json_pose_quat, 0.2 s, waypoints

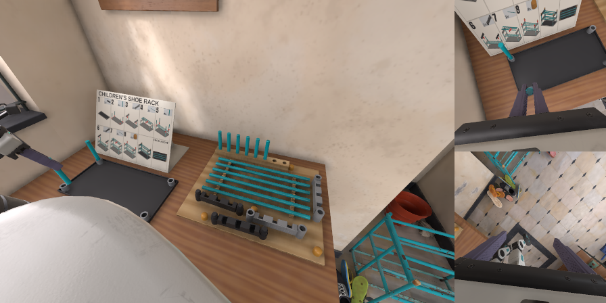R 300 -420 266, 0 0 -100, -57 -82 0, 128. L 90 799 139, 35 4 -94, 15 -99 2, 15. Base. Head 40 40. Camera 135 55 573, 59 49 -64, 64 -77 0
{"right": {"position": [0.300, -0.420, 0.266], "rotation": [0.002, -0.954, 0.299, -0.001], "gripper": 0.128}, "left": {"position": [0.090, 0.799, 0.139], "rotation": [0.005, -0.981, -0.075, -0.177], "gripper": 0.015}, "base": [0.000, 0.000, 0.000], "head": [0.699, 0.696]}

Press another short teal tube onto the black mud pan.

{"left": {"position": [0.075, 0.823, 0.135], "rotation": [0.012, -0.982, -0.076, -0.174], "gripper": 0.000}, "head": [0.696, 0.696]}
